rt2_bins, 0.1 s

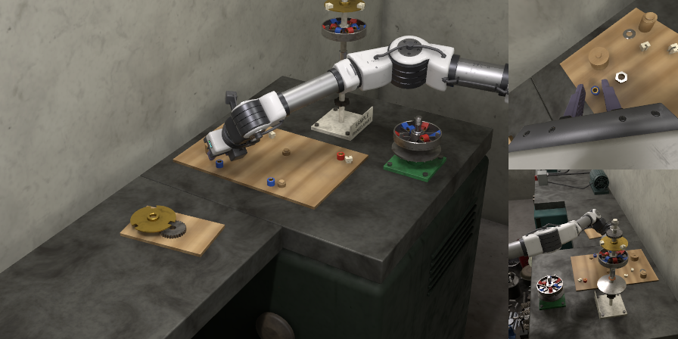R 1005 42 909, 50 -50 -71, -71 -70 0, 31. Base. Camera 464 1569 1856, 25 -82 -52, -96 -27 -3

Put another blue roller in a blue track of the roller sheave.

0 128 128 126 128 128 128 183 128 128 128
